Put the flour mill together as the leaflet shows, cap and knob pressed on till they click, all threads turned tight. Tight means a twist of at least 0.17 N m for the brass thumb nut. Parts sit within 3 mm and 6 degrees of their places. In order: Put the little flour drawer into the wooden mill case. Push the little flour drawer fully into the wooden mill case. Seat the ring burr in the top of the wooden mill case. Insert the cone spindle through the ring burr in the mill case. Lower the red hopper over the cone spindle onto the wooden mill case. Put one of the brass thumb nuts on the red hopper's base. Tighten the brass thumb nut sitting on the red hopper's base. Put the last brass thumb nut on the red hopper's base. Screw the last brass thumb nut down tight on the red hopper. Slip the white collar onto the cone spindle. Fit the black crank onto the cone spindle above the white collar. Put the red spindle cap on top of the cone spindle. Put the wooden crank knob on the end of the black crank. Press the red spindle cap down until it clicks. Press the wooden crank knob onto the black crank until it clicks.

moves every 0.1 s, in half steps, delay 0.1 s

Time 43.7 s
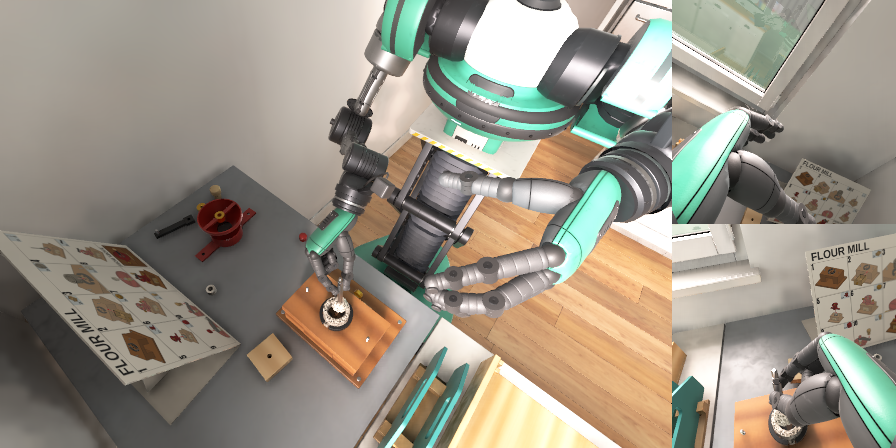C556 R507638309528576442408505462000t517538624i517556625m507545563r490543556l478542551e515642422 L528560289410535525525497597096t515512623i521394624m504394625r487393622l472396602e646594303

R502506502500502506500e494498506
R502514502501502510500
R500516502
R500518502500500502500
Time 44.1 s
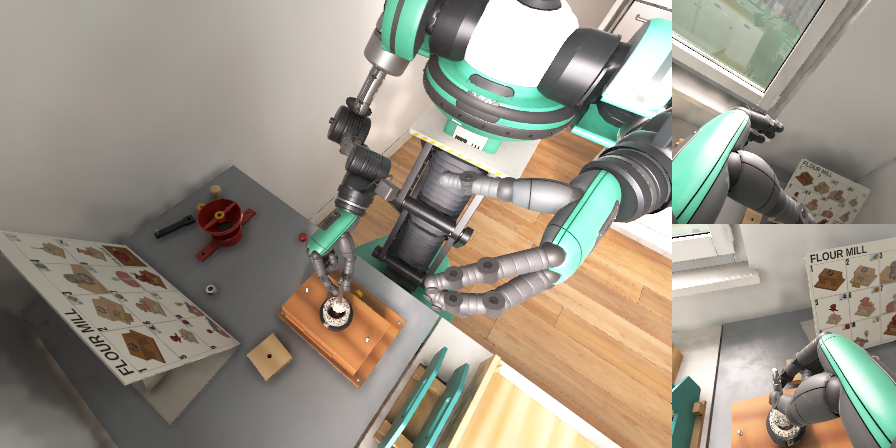C556 R507639309525577442407502463000t517538624i517556625m507545563r490543556l478542551e515642423 L528560289410535525525497597096t515512623i521394624m504394625r487393622l472396602e646594303

R500516500
R500514500t502522491i503480491
R500512500
R500512500
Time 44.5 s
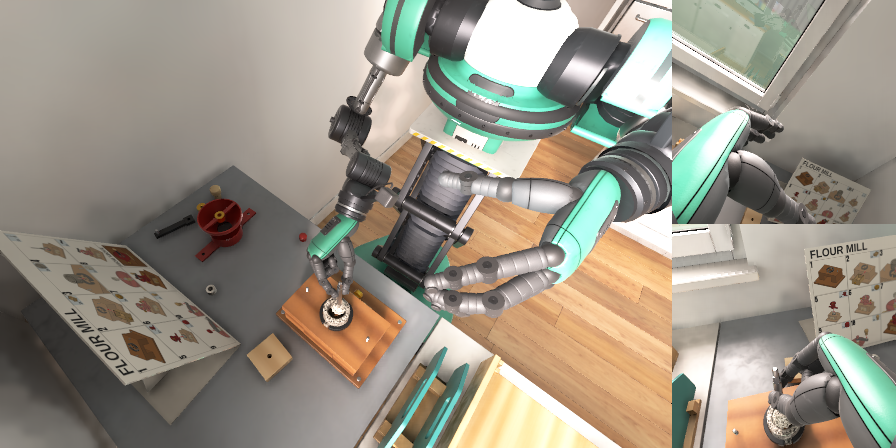C556 R507643309524578442407501463000t518537624i516556625m507545563r490543556l478542551e515643424 L528560289410535525525497597096t515512623i521394624m504394625r487393622l472396602e646594303

R500508500
hold
R500500502
hold
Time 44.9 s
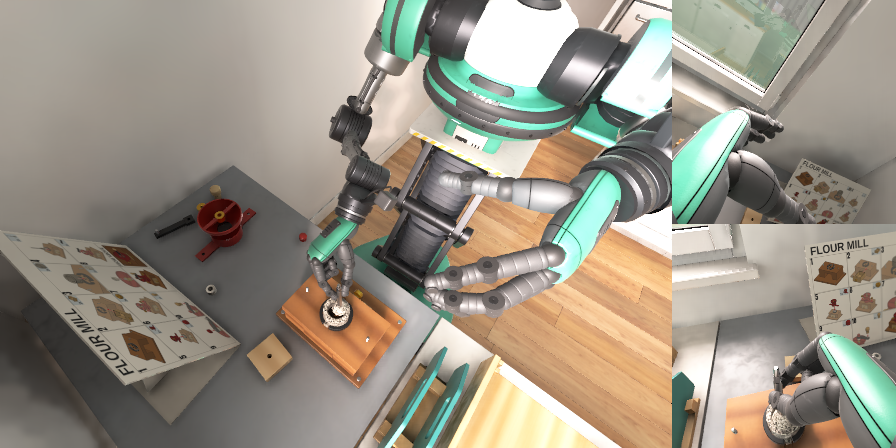C556 R507645309524578442407501463000t518538624i516556625m507545563r490543556l478542551e516643425 L528560289410535525525497597096t515512623i521394624m504394625r487393622l472396602e646594303

R500500500500498500500
R500500500498490502500
R500500500496480504500t501521491
R500502500496476506500
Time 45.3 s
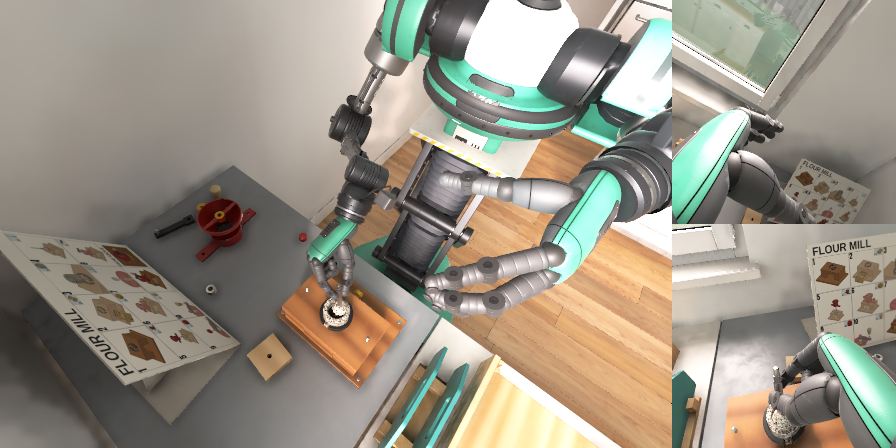C556 R507645309525577442408500460000t518538624i516556625m507545563r490543556l478542551e515643426 L528560289410535525525497597096t515512623i521394624m504394625r487393622l472396602e646594303

R500502500496478506500
hold
R500502500500496500500
hold
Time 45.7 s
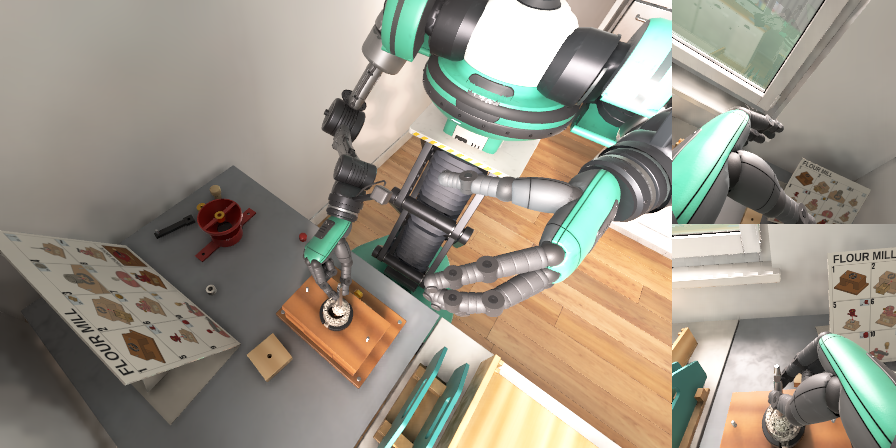C556 R507645309530577444415496448000t518538624i516556625m507545563r490543556l478542551e511642429 L527560289410535525525497597096t515512623i521394624m504394625r487393622l472396602e646594303

Rt499521491i504479491
R500502500500498502500
R500504500498494506500
R500508498496490508500
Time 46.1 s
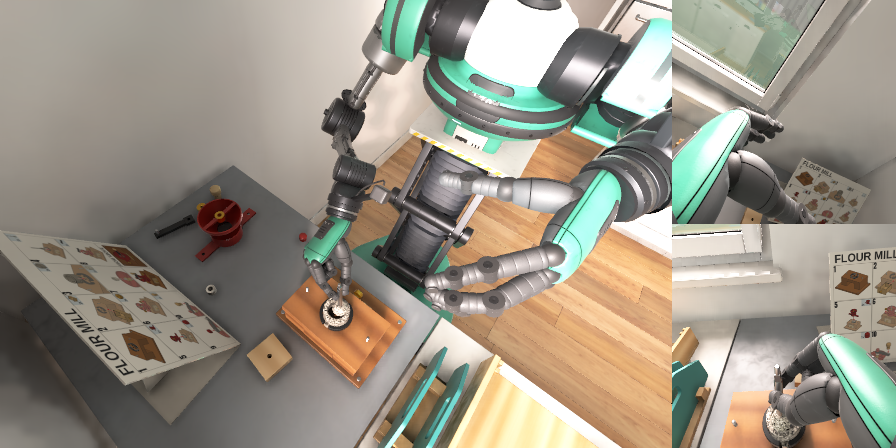C556 R507645309531577444416496447000t518538624i516557625m507545563r490543556l478542551e510642429 L528560289410535525525497597096t515512623i521394624m504394625r487393622l472396602e646594303

R502510498496492506500
R502514500
R502522500t498519492
R502532500
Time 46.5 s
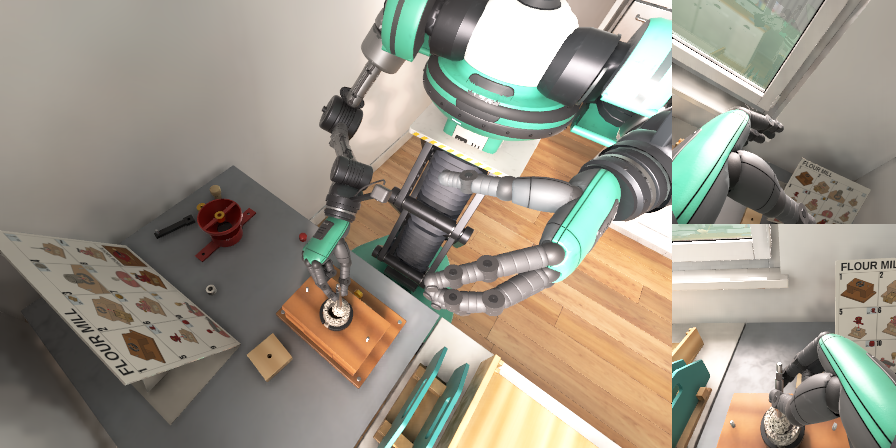C556 R507645309530577444419490443000t518539623i516557625m507545563r490543556l478542551e509641431 L528560290410535525525497597096t515512623i521394624m504394625r487393622l472396602e646594303

R504540500
R502532498t500515494
R500516498t501515494
hold
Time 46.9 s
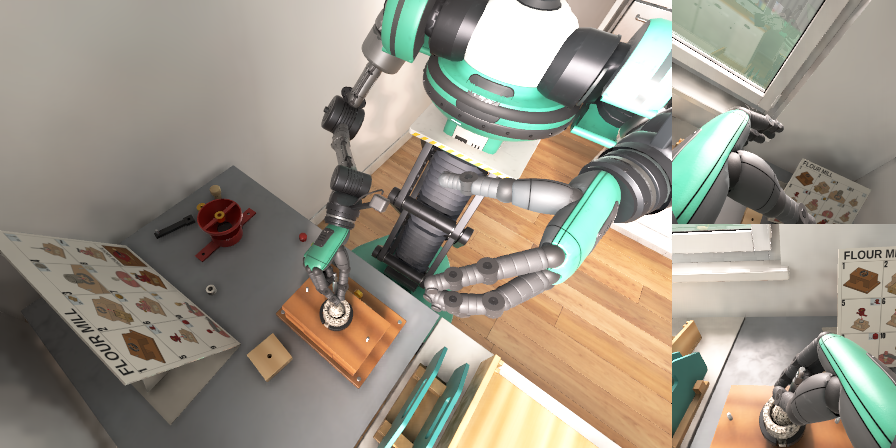C556 R507652309531577444419491443000t516544622i517553624m507545563r490543556l478542551e511642433 L528560289410535525525496597096t515512623i521394624m504394625r487393622l472396602e646594303

hold
hold
R500498500
Rt499498502i500500502m499498512r500497511l501497509
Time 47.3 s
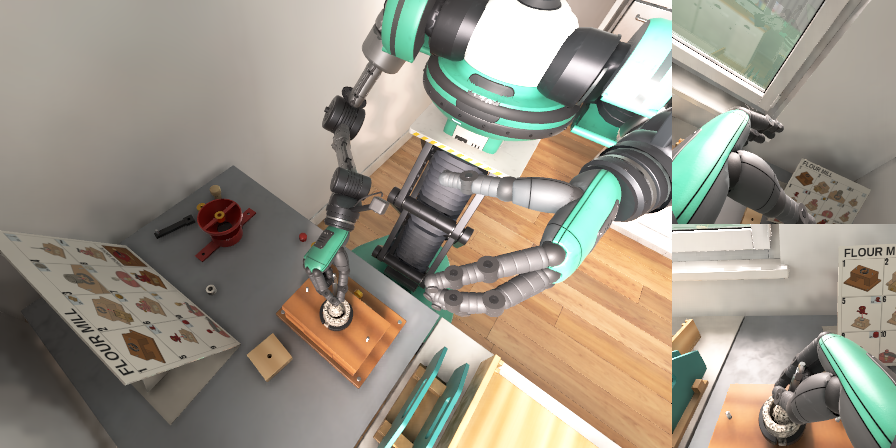C556 R507653309531577444419491443000t516544622i517553624m507545563r490543556l478542551e511642433 L528560289410535525525497597096t515512623i521394624m504394625r487393622l472396602e646594303

Rt499497502i500501502
Rt499498501i501498500
Rt500504498i502491497m500501502r500500501l500500501
R500498500502498502500t501514494i502488495m501500497r500500497l500500498
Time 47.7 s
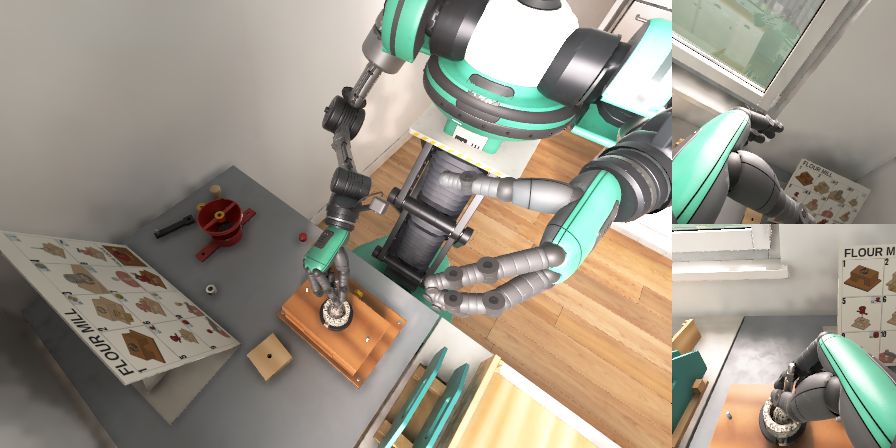C556 R508653309531577444419491443000t516540624i517553626m506543574r490540566l479539560e511642433 L528560289410535525525497597096t515512623i521394624m504394625r487393622l472396602e646594303

R502498496506498504500t501518493i502486493l501500497
R505498490512500507500i502487493m500500497r500500497
R507498488515500509500t501521493i502485493m500500497r500500497l501501497
R507500488514500507500t502521493i503483493m500500497r500500497
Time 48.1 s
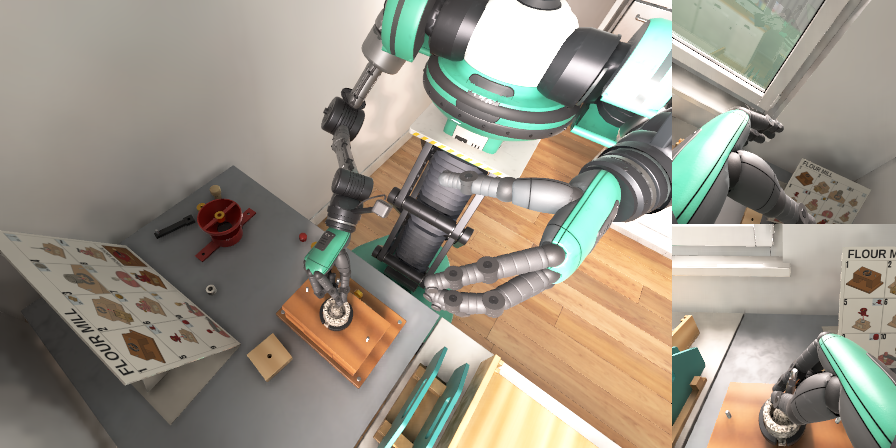C556 R508653308529581448419491442000t515539624i517549625m507543571r490540563l479539557e510642430 L528560289410535525525497597096t515512623i521394624m504394625r487393622l472396602e646594303

R506506492508500506500t502517495i502484494m500500497r500500497l500500498
R502512498t501510497i501488496m500500497r500500497l500500498e496498496
R500514502t501503500i499499500r500501498l500501498
R500512502t501506498i498496498m500500501r500501501l500501501
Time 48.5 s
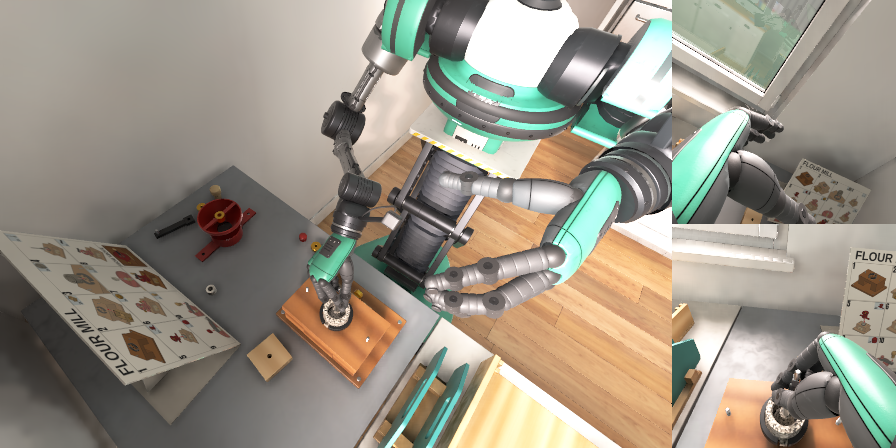C556 R509654306525585454420492441000t515542625i520550625m506543567r490540559l479539554e510641425 L528560289410535525525497597096t515512623i521394624m504394625r487393622l472396602e646594303

R500508500t501512496i500490496r499501501
Ri501488496m500501500r499501500l500501500
Rt502512496m500501498r500501498l500501498
Rm500500497
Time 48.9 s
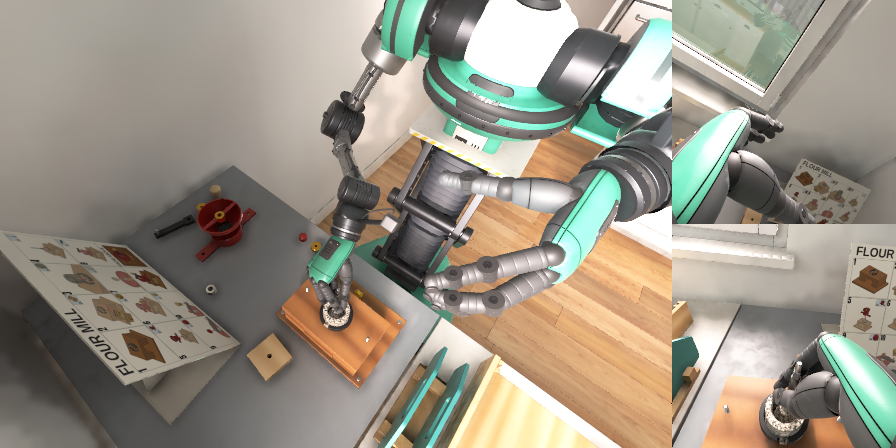C556 R509656306525585453420492441000t514543624i516552626m506544567r490541560l478541554e510641426 L528560289410535525525497597096t515512623i521394624m504394625r487393622l472396602e646594303

Rt502510497i502490497m500500498
Rt502503499i501499500m500499503r500500499l500500499
Rt501485503i499517503m499498520r500500501
Rt499465502i500540502m498517548r500499504l501500502
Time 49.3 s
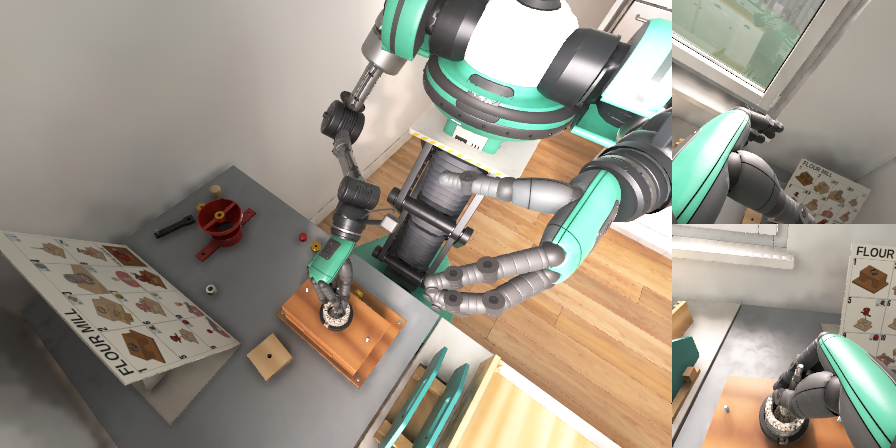C556 R509656306525585453420492441000t514541625i517552626m506544566r490542558l478541552e510641426 L528560289410535525525497597096t515512623i521394624m504394625r487393622l472396602e646594303

Rt501458500i505545499m499552554l501498503
Rt501463496i507536496m501563535r500498504l501498506
Rt501476496r500498503
Ri503512497m501520500r500500502l500500504
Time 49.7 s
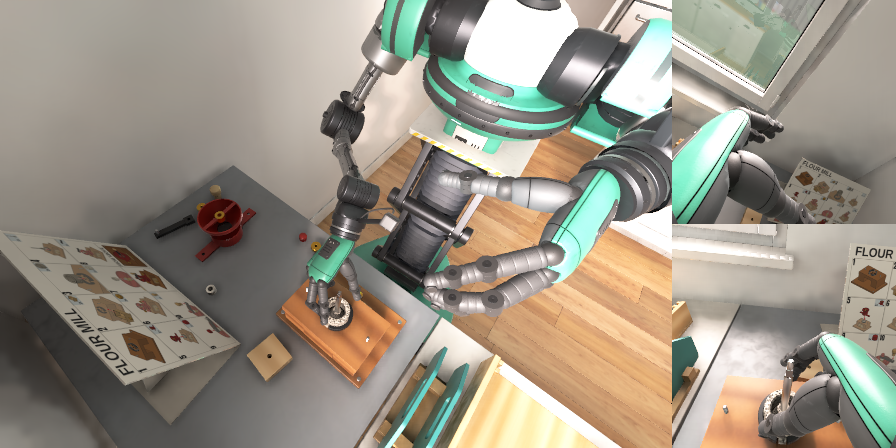C556 R509656307525585453420492441075t515501626i521594627m505586625r490540562l479539556e510641426 L527560290410535525525497597096t515512623i521394624m504394625r487393622l472396602e646594303

Rr500500502l500500502
hold
Rr500500502
Rr500501501
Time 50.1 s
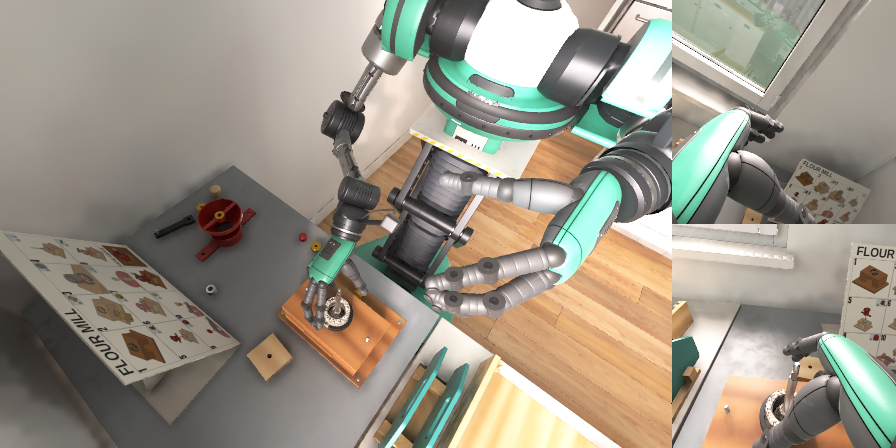C556 R509656306525585453420492441096t515488623i524606624m506606625r490539565l479539559e510641426 L528560289410535525525497597096t515512623i521394624m504394625r487393622l472396602e646594303

hold
hold
hold
hold
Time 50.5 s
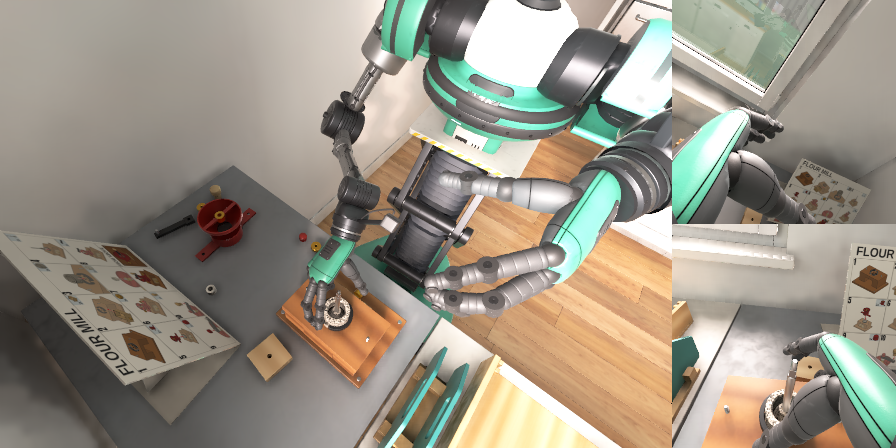C556 R509656306525585453420492441096t515488623i524606624m506606625r491540566l479539560e510641426 L528560289410535525525497597096t515512623i521394624m504394625r487393622l472396602e646594303

hold
hold
hold
hold
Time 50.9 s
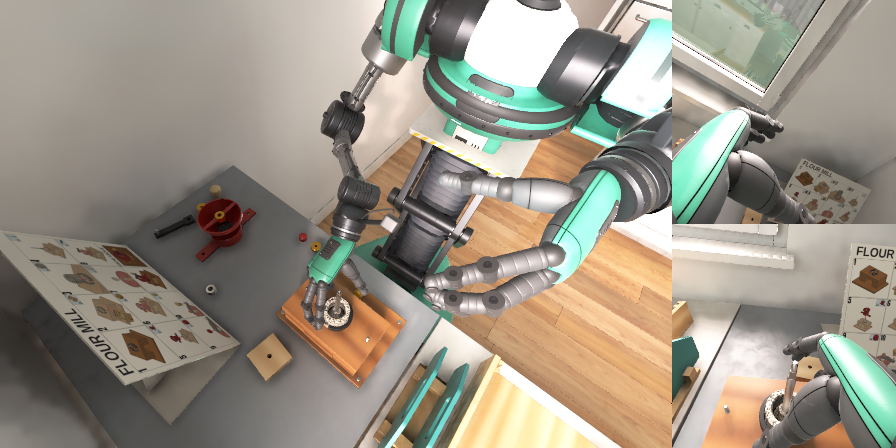C556 R509656306525585453420492441096t515488623i524606624m506606625r491540566l479539560e510641426 L528560289410535525525497597096t515512623i521394624m504394625r487393622l472396602e646594303

hold
hold
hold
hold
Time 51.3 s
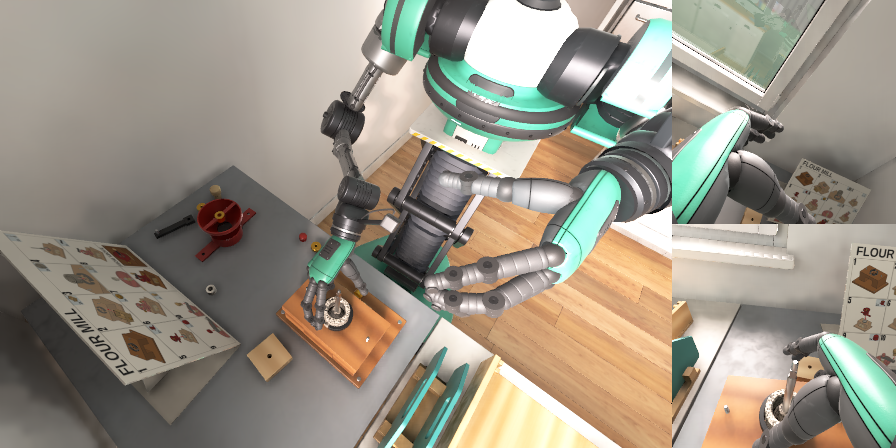C556 R509656306525585453420492441096t515488623i524606624m506606625r491540566l479539560e510641426 L528560289410535525525497597096t515512623i521394624m504394625r487393622l472396602e646594303

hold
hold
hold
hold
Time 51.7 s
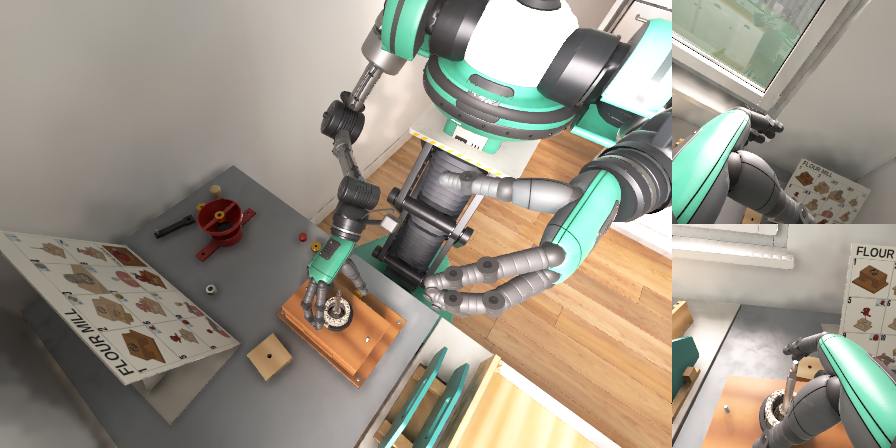C556 R509656306525585453420492441096t515488623i524606624m506606625r491540566l479539560e510641426 L528560289410535525525497597096t515512623i521394624m504394625r487393622l472396602e646594303

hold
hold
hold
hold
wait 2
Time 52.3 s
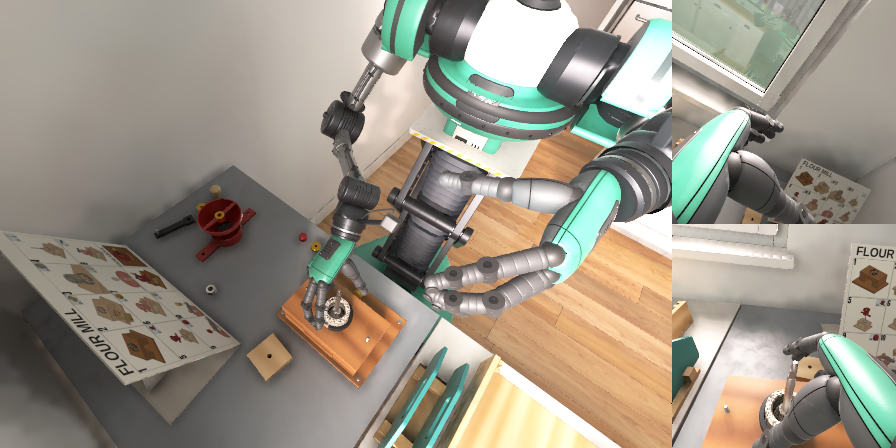C556 R509656306525585453420492441096t515488623i524606624m506606625r491540566l479539560e510641426 L528560289410535525525497597096t515512623i521394624m504394625r487393622l472396602e646594303

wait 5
R496484508t500507501i500494501m500497500
R491470517502502500500t500513501i500488501m500492500
R472480534502508498500t500516501i500486501m500488500
R453502551502516498500t500513500i500488500m500488500
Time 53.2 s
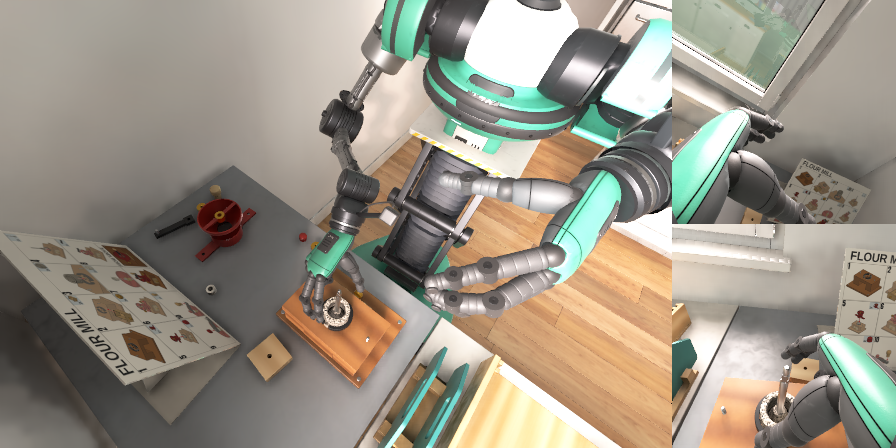C556 R507652309525585454419492442085t515498624i524596625m506601625r491540566l479539560e509641427 L528560289410535525525497597096t515512623i521394624m504394625r487393622l472396602e646594303

R437516564504524498500t500513500i500488500m500488500
R428516570506528498500t500514500i500489500m500488500e491498555
R422514572506530498500t500507500i500488500m500488500e489494553
R420508573506530500500t500504500i500495500m500488500e491492551
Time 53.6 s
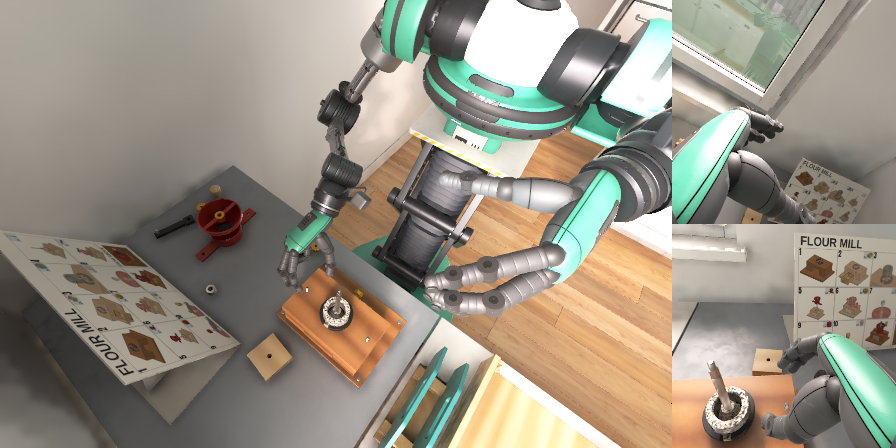C556 R493655323518586452410495457053t515515624i524581625m506585625r491540566l479539560e508641437 L528560289410535525525497597096t515512623i521394624m504394625r487393622l472396602e646594303

R420504573506528500500t500503500i500495500m500495500e493492546
R422502572506528498500m500496500e490490545
R422502570506530498500t500499500i500499500m500499500e492490540
R420500571506530498500t500505499i500497499m500495499r500500499l500500499e492488537
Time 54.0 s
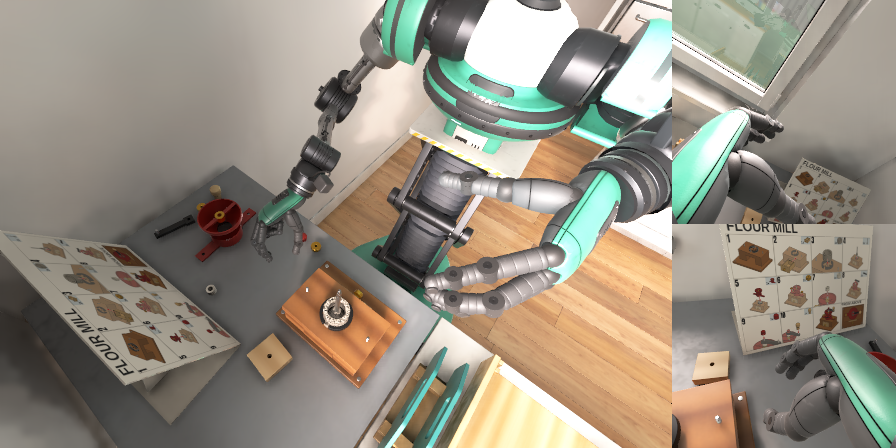C556 R475656338509588453403498478042t515518624i524575626m506576625r491540566l479539560e506639447 L528560289410535525525497597096t515512623i521394624m504394625r487393622l472396602e646594303

R420500573506528498500t500501500i500499500m500499500r499500500l500499500
R420500573506528498500t500507499i500496499m500497499l500500499
R422500570506528500500t500499500i500501500m500501500r500500501l500500501
R422502572506530500500e493488524
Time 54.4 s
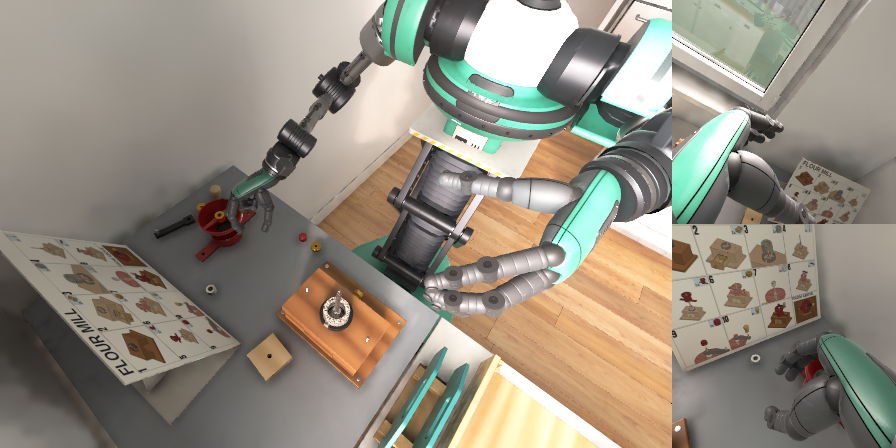C556 R457656353500589455400500499036t515522624i524572625m506573625r490540566l479539559e504636455 L528560289410535525525497597096t515512623i521394624m504394625r487393622l472396602e646594303

R422504570506530498500e491486523
R422508568506528498500e491488517
R429522560504524500500
R441536547504522500500
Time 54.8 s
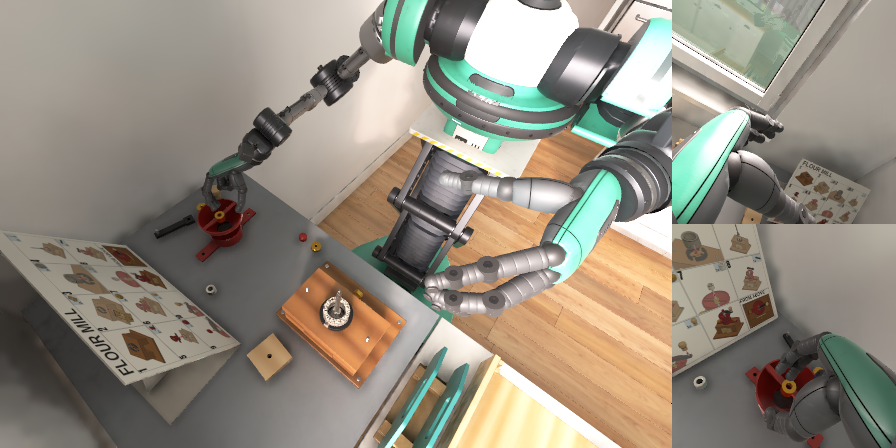C556 R440658368493591459402501519040t515519624i524574625m506574625r490540566l479539560e503634459 L528560289410535525525497597096t515512623i521394624m504394625r487393622l472396602e646594303

R465540524
R488536505
R500522498
hold
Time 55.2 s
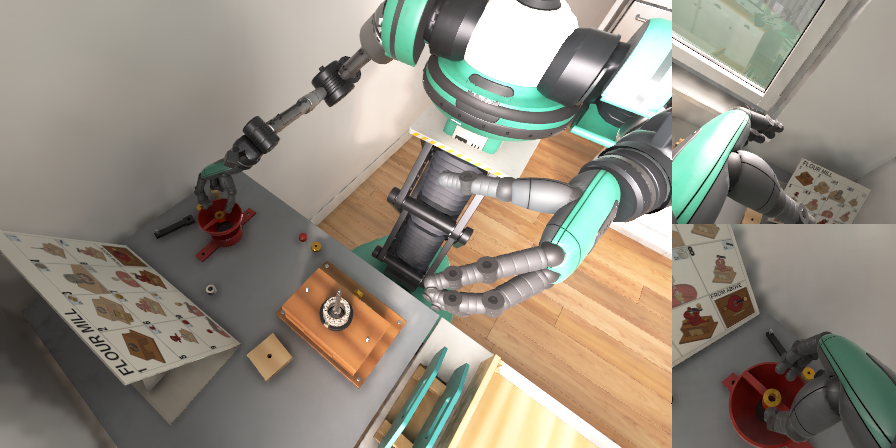C556 R434666373490592461404501527040t515519624i524574625m506574625r490540566l479539560e504634460 L528560289410535525525497597096t515512623i521394624m504394625r487393622l472396602e646594303

R500500498
hold
hold
R502508500500502500500
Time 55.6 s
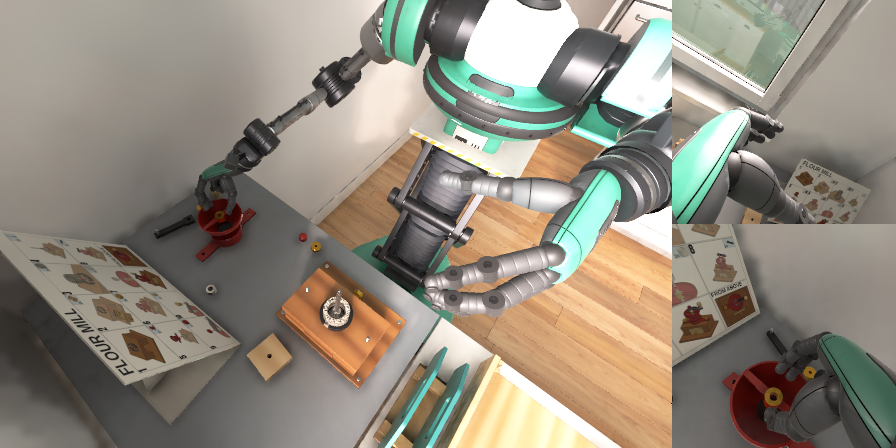C556 R434666373490592461404501527040t515519624i524574625m506574625r490540566l479539560e504635459 L528560289410535525525497597096t515512623i521394624m504394625r487393622l472396602e646594303

R502518498
R502524498
R500524496
R500522496
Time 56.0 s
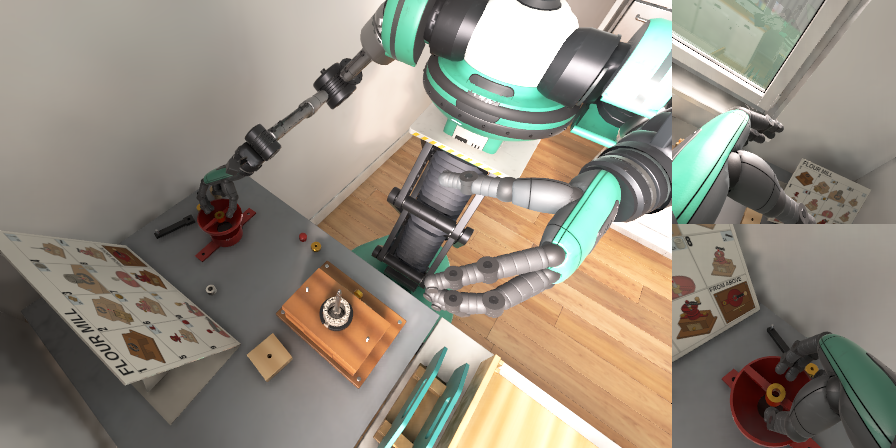C556 R434670372489592461404500527040t515519624i524574625m506574625r490540566l479539560e505636459 L528560289410535525525497597096t515512623i521394624m504394625r487393622l472396602e646594303

R498518498
R500510498
hold
R500500500
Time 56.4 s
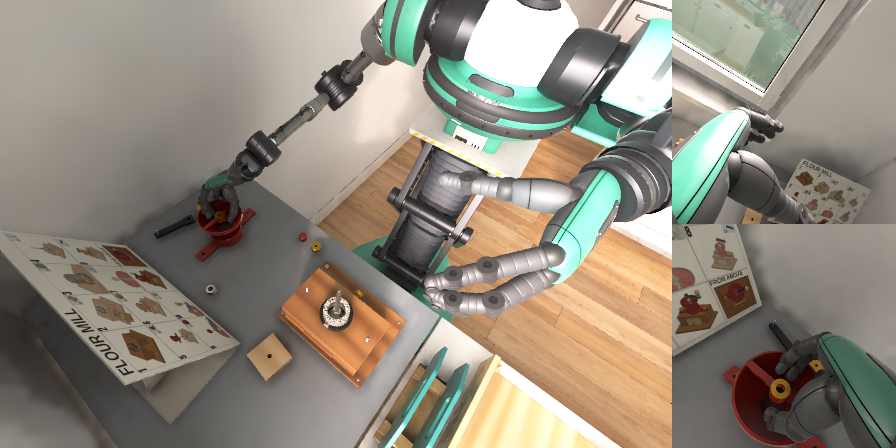C556 R434673372489592461404500527040t515519624i524574625m506574625r490540566l479539560e506636458 L528560289410535525525497597096t515512623i521394624m504394625r487393622l472396602e646594303

hold
Rt500502500i500498500m500498500
Rt500504500i500496500m500496500
hold
Rt500503500i500496500m500496500
Rt500503500i500496500m500496500
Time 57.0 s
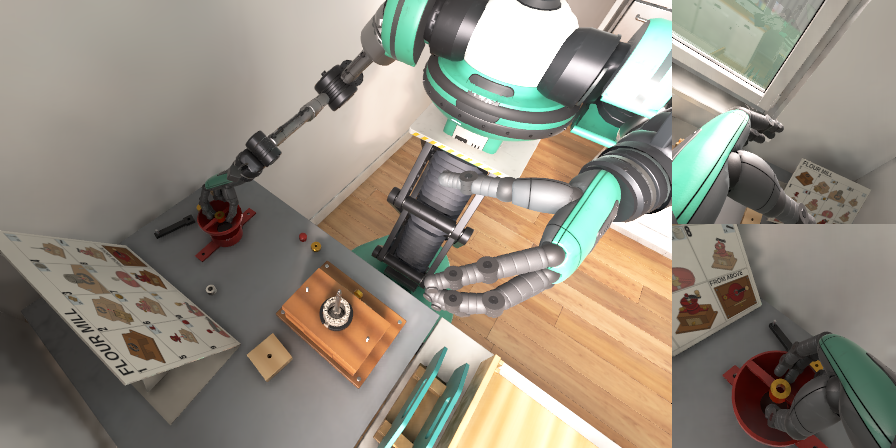C556 R434673372489592461404500527033t515523624i524570625m506570625r490540566l479539560e506636458 L528560289410535525525497597096t515512623i521394624m504394625r487393622l472396602e646594303

Rm500496500
Rt500503500i500496500m500496500
Rt500503500i500496500m500496500
Rt500503500m500496500
